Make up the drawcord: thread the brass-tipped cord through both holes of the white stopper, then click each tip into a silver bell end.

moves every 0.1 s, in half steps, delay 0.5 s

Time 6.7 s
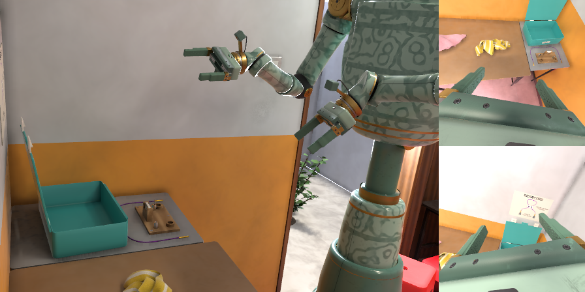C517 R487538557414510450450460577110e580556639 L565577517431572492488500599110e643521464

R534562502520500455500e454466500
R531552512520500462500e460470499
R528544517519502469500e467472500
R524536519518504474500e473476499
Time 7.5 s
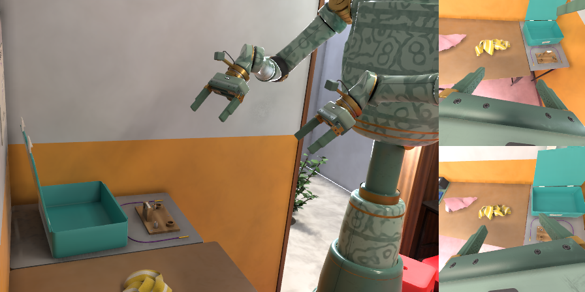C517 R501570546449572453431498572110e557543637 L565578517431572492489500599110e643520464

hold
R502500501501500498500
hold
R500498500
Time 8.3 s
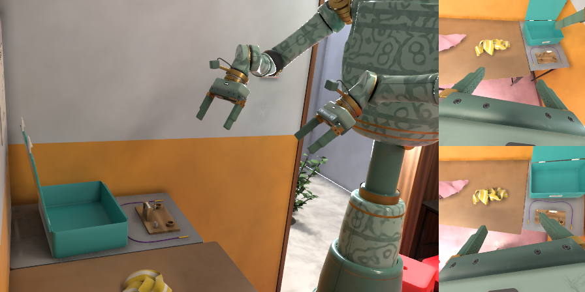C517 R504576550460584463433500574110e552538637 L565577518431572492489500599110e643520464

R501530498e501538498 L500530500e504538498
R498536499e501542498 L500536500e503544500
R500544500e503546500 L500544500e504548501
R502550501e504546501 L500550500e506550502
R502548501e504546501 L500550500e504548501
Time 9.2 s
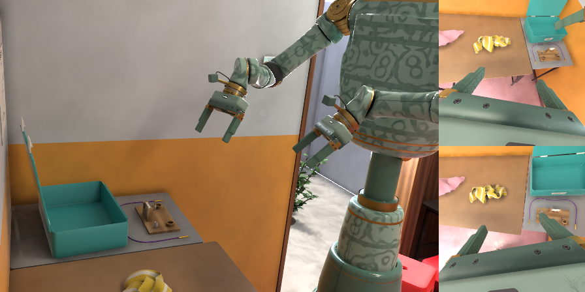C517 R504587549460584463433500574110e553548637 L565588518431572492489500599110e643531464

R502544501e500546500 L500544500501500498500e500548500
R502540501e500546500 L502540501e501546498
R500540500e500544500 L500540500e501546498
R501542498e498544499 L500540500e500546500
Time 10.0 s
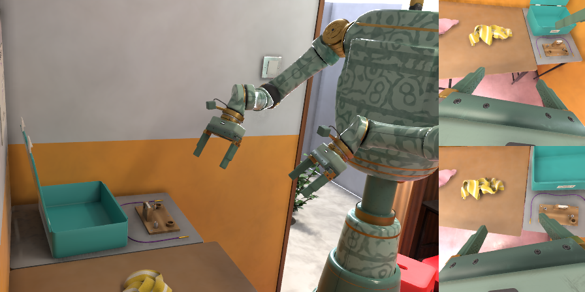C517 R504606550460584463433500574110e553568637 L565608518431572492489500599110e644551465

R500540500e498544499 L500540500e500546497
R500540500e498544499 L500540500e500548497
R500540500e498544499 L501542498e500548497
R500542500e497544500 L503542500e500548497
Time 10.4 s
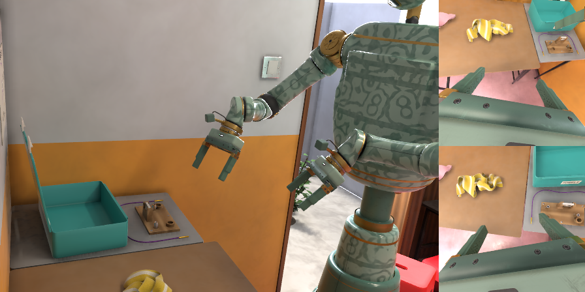C517 R504615550460584463432500574110e553577637 L565617518431572492489500599110e644561465

R502544501e498546499 L502542501e498548499
R500540500e498544499 L500540500e498548499
R500542500e498544499 L500542500e500548500
R500538500e497542500 L500540500e498548499
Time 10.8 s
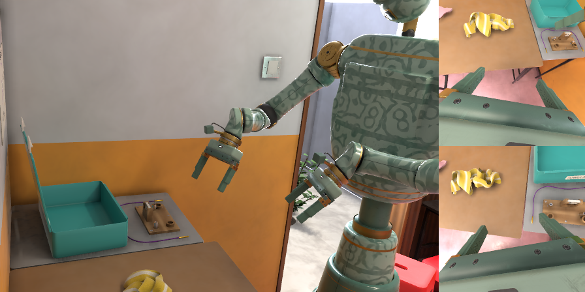C517 R504624550460584463432500574110e553586637 L565626518431572492489500599110e644571464

R502538501e497544500 L502538501e498548499
R502542501e497546500 L502542501e500550497
R500542500e497546500 L500544500e500552497
R500538500e496546499 L500540500e500552497
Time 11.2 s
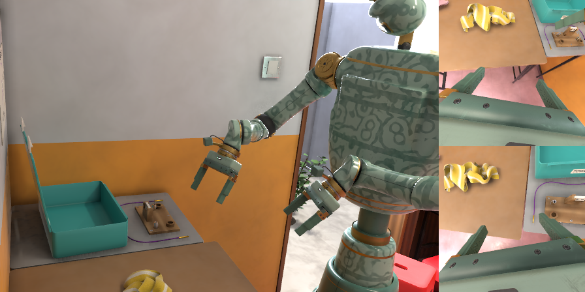C517 R504633550460584463433500574110e553596637 L565635517431572492489500599110e644581464

R500532500e496544499 L500532500e500550497
R500526500e496540499 L500526500e498546496
R500516500e496528499 L500518500e498532499
R502508501 L500508500e502518501
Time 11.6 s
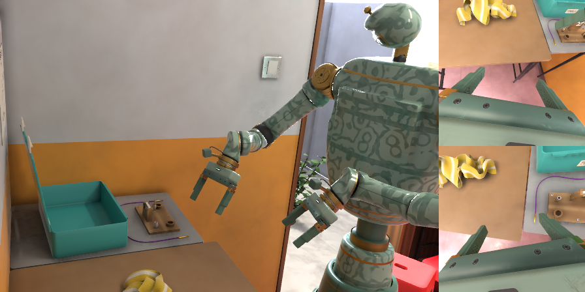C517 R505642550460584463433500574110e552606637 L565644518431572492489500599110e644592463

hold
hold
hold
R500502500
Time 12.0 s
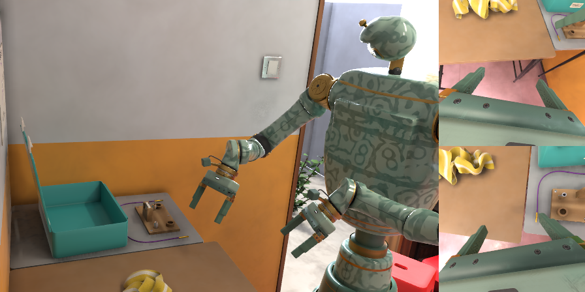C517 R504649549460584463432500574110e551615637 L565651517431572492489500599110e644602463

hold
B501500499
B503500496
B507500491
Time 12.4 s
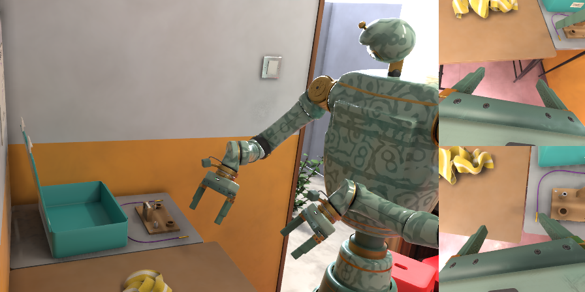C517 R505649550460584463433500574110e551616637 L565651517431572492489500599110e644605463

B510500486
B513499481
R500500500 B517499477
B520499473
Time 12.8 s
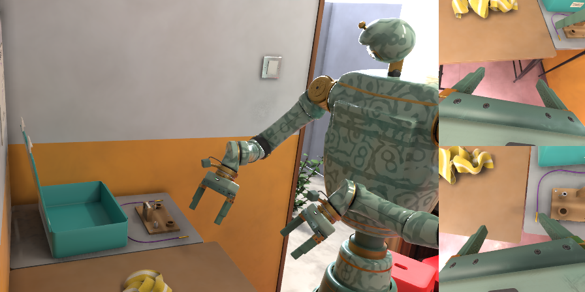C517 R504649550460584463433500574110e551617637 L565651518431572492489500599110e644605463

B522499469
B525499466
B527499464
B528499461
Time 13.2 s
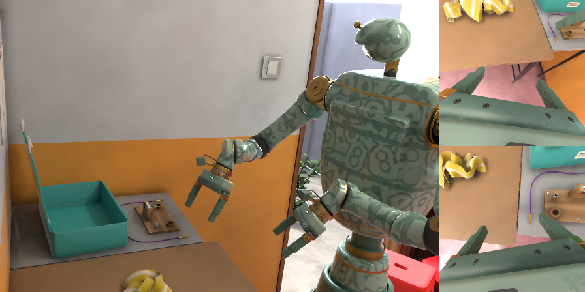C517 R499649554458584465436500577110e550617638 L558651519431572496494500600110e636605461

B530499459
B531498458
B531498458
B530498458
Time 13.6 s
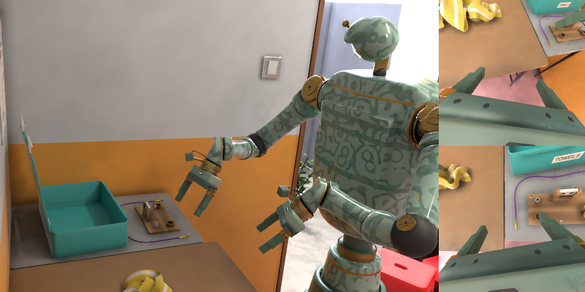C517 R489649563455584469444500583110e548617642 L544651522431572502503500600110e617605457

B530498459
B529499461
B528499462
B526499464
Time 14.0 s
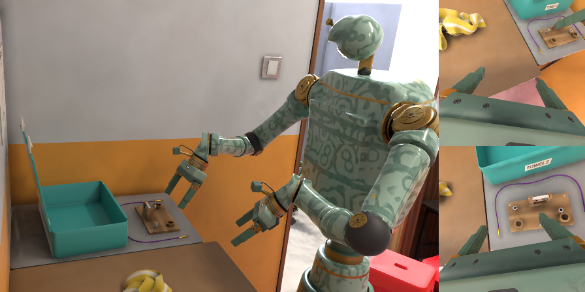C517 R477649576452584475454500589110e545617647 L527651529431572511515500599110e592605455

B524499468
B521499471
B518499475
B515499479
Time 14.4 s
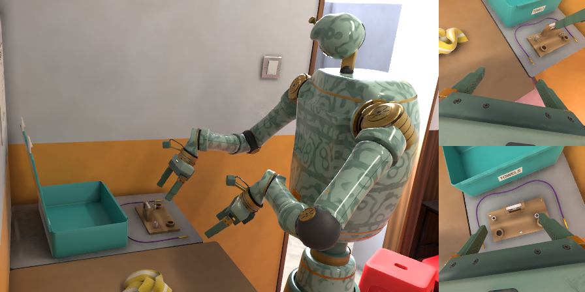C517 R467649590449584481465500594110e543617652 L511651537433572519527500596110e566605456

B512500484
B509500488
B505500493
hold
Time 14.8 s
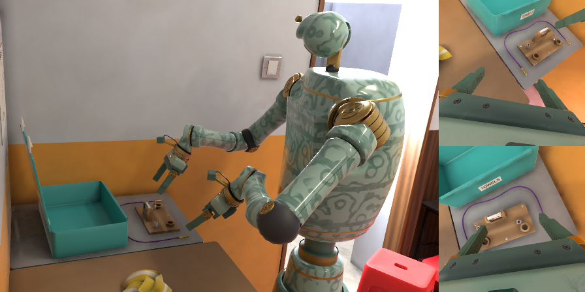C517 R460650601448584486474500597110e542617657 L499651545435572525536500593110e545605459

hold
hold
hold
R499512512504496488482
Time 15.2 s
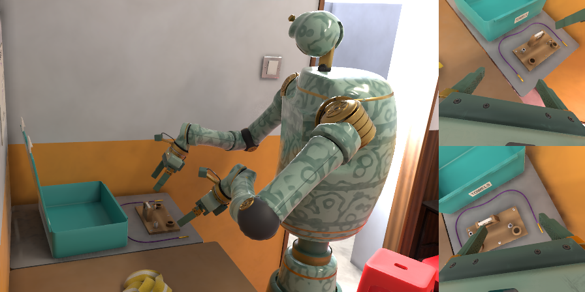C517 R457649607447584488479500598110e542617659 L494651549437572528540500592110e535605462

R496524525507492478460
R495530532510488472500
R496532535510486467478
R494532536512486466500
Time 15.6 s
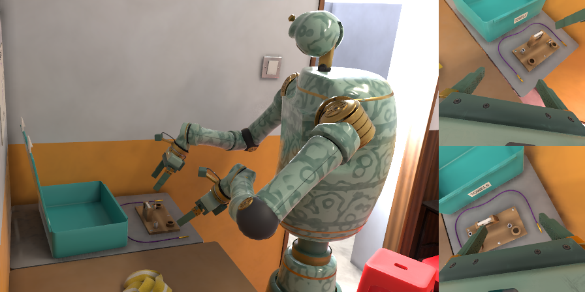C517 R458649607447584488479500598110e542617659 L494651549437572528540500592110e534605462

R494532536512486466478
R496534535512488466500
R496530535510488467488
R498524529510490475500
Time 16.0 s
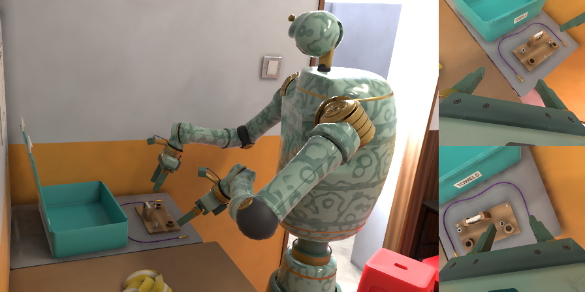C517 R457655613462592490473499596056e538614659 L494651549437572528540500592110e534605462

R498516522508492481500
R499508512
hold
hold
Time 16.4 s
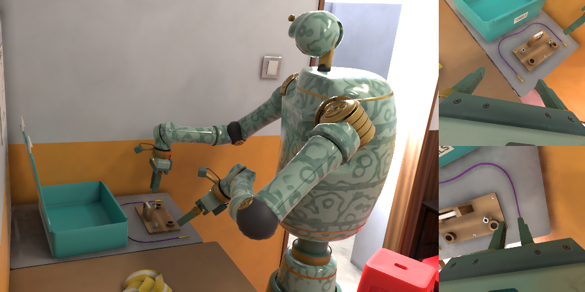C517 R455662621487599496463499593014e529610655 L494651549437572528540500592110e534605462

hold
R502518501503500500500
R502534504
R502536504
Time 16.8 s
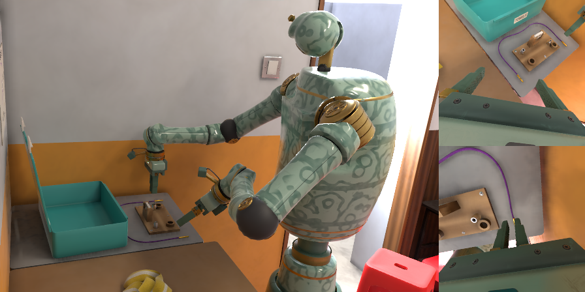C517 R455665625499600500459500591014e523607650 L494651549437572528540500592110e534605462

R500530503
R502526501
R502522501
R500512500
hold
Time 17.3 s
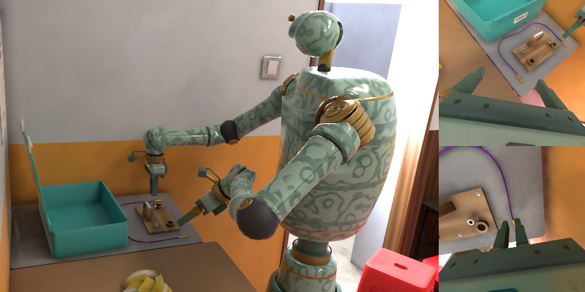C517 R455669625500600501459499591014e523608649 L494651549437572528540500592110e534605462

R501500498500500500487
hold
hold
hold
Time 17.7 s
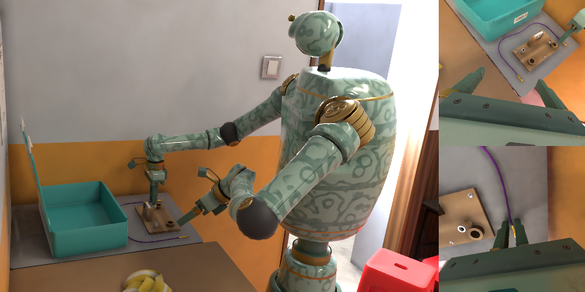C517 R455675625500600501458499591014e523609647 L494651549437572528540500592110e534605462

hold
hold
R497482495498500503500 L492500514508492496491
R493460487495500503500 L483502528516486492478
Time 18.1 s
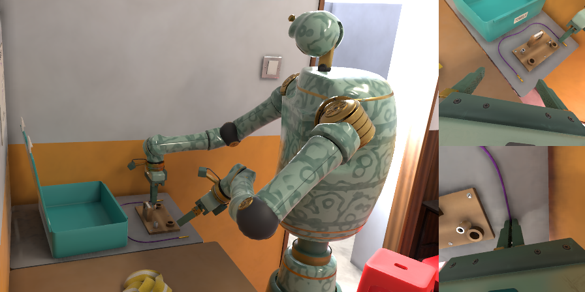C517 R455676625500600501458499591004e523609647 L494651549437572528540500592110e534605462

R487440477492502504500 L477502535521482489500
R480432464488502506500 L476500537524478489488
R474442439487500507500 L475500539526476487500
R470462418487500507500 L475502541526478487488
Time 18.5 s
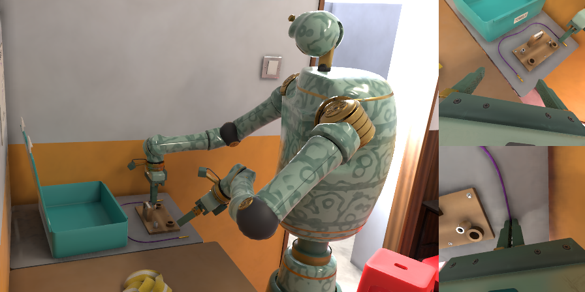C517 R455675625500600501458499591004e523609647 L494651549437572528540499592110e534605462

R468476406489500507500 L473502540526478487500
R469482404489502507500 L473502540527478488487
R469484407488502509500 L473502540526478490500
R474486411488500509500 L475502541524478489488
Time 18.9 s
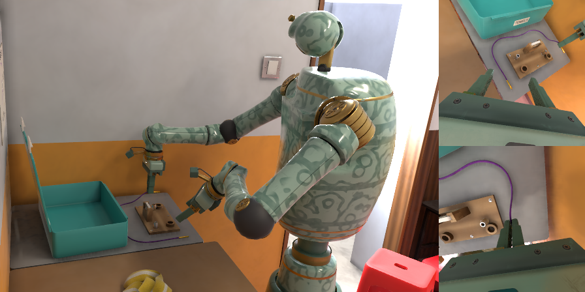C517 R451663619495600494459503591004e522607648 L488652557438573530525481595076e533608468

R484500426 L475502541524478489500
R493516444496500502500 L475500541526478487488
R503524464498500499500 L473500540527478488500
R509524479500500497500 L473502540526476490487
